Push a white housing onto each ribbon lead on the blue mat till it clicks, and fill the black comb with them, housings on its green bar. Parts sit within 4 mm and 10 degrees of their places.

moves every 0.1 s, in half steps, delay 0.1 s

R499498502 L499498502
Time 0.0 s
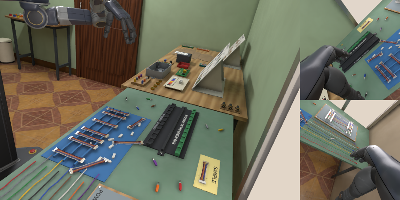C525 R353539346500600500586500450096t515488623i521606624m504606625r487607622l472604602e273540368 L471541471500600500414500550096t515512623i521394624m504394625r487393622l472396602e437531550

R499494502 L499494502
R499480502e502482499 L499480502e500480500
R499462502e500464500 L499464502e500464500
R499452502e502454499 L499452502e501456498
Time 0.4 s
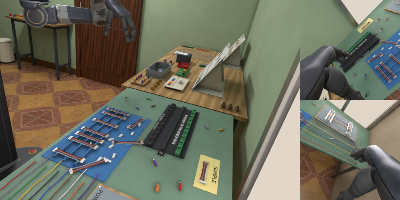C525 R353535346500600500586500450096t515488623i521606624m504606625r487607622l472604602e273535368 L471536471500600500414500550096t515512623i521394624m504394625r487393622l472396602e437526550

R497450503e502452499 L497450503e501454498
R498452501e502454499 L499452502e500456500
R498462501e500460500 L499462502e500460500
R499478502e500476500 L498478501e500476500
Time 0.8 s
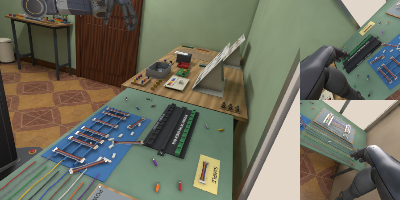C525 R353526345500600500586500450096t515488623i521606624m504606625r487607622l472604602e274527368 L471527471500600500414500550096t515512623i521394624m504394625r487393622l472396602e437519550

hold
hold
hold
Ri499500500m500493500r500499500 L499498502
R499498502i497500500m500467494r500480501l501492504
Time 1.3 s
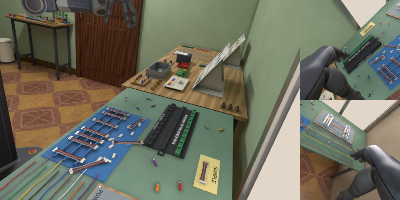C525 R353524345500600500586500450096t515488623i521606624m504606625r487607622l472604602e273525368 L471525471500600500414500550096t515512623i521394624m504394625r487393622l472396602e437516550

Ri495500500m501445473r501448487l503463506
Ri495500500m502450457r502438457l507439486
Rm502473461r502459447l506447460
Rr502487461l504474456
